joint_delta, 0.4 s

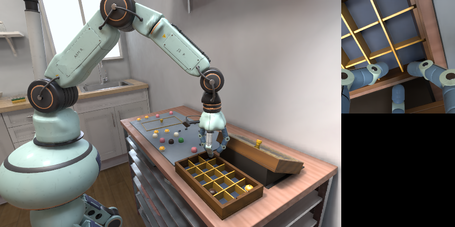R joints 36 38 92 6 44 -78, 424 -329 74, -1 -1 -100, 79 61 -1, 30, tips 0 -23 146, 20 11 146, -20 12 147. Torso joints 279. Base. Camera 28 -789 425, 44 84 -32, 87 -48 -8

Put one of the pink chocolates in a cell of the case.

R411449603496446450499t500500500i500500500m500499500
